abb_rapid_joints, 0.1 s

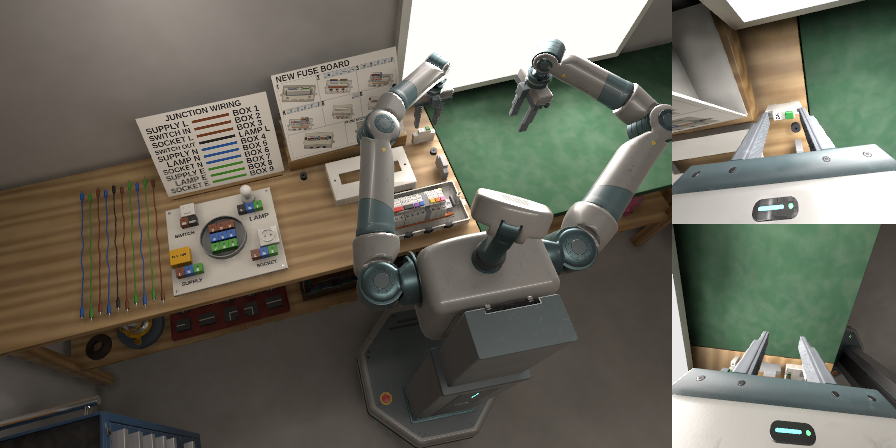R joints 106 54 -86 105 -77 104 -41, 564 -332 238, 0 0 -100, -100 -7 0, 56. L joints 99 -8 -106 46 -72 84 53, 726 -94 98, 0 0 -100, 3 -100 0, 56. Torso joints 617. Base. Camera -301 381 1408, 46 -6 -88, -18 -98 -3
T_ROB_R: MoveAbsJ [105.8,54.1,-85.5,104.7,-76.8,104.3,-41.3], vmax, fine, tool0;
T_ROB_R: g_MoveTo 56.2;
T_ROB_L: MoveAbsJ [98.7,-7.9,-106.3,45.6,-71.6,83.7,53.0], vmax, fine, tool0;
T_ROB_L: g_MoveTo 55.9;
Set_torso [616.8];
Set_base [0.0,0.0,0.0];

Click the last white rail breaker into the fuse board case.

T_ROB_L: MoveAbsJ [98.3,-7.9,-106.5,45.6,-71.9,83.3,53.0], vmax, fine, tool0;
Set_base [0.0,-0.1,0.0];
